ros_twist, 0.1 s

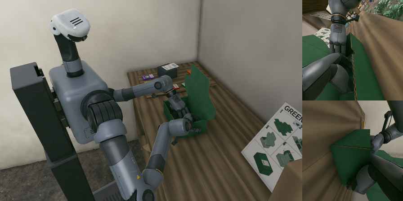R 526 -195 864, 75 -22 -62, 29 96 1, 26, tips 17 26 124, 25 68 125, 6 68 124, -14 68 121. L 520 -56 841, 19 -6 -98, 2 100 -6, 38, tips 17 -21 124, 26 -75 125, 6 -74 124, -15 -75 121. Base. Camera -69 -776 1613, 41 71 -57, 84 -53 -6

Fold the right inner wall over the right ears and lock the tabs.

right_twist: {linear: {x: -0.003, y: 0.003, z: -0.033}, angular: {x: 0.00, y: 0.00, z: 0.00}}
right_gripper: {position: 0.025}
right_thumb: {thumb_x: 0.000, thumb_y: 0.000, thumb_z: 0.000}
right_index: {index_x: 0.000, index_y: 0.000, index_z: 0.000}
right_middle: {middle_x: 0.000, middle_y: 0.000, middle_z: 0.000}
right_ring: {ring_x: 0.000, ring_y: 0.000, ring_z: 0.000}
left_twist: {linear: {x: 0.000, y: 0.000, z: 0.000}, angular: {x: 0.00, y: 0.00, z: 0.00}}
left_gripper: {position: 0.043}
left_thumb: {thumb_x: 0.000, thumb_y: 0.000, thumb_z: 0.000}
left_index: {index_x: 0.000, index_y: 0.000, index_z: 0.000}
left_middle: {middle_x: 0.000, middle_y: 0.000, middle_z: 0.000}
left_ring: {ring_x: 0.000, ring_y: 0.000, ring_z: 0.000}
cmd_vel: {linear: {x: 0.000, y: 0.000}, angular: {z: 0.00}}
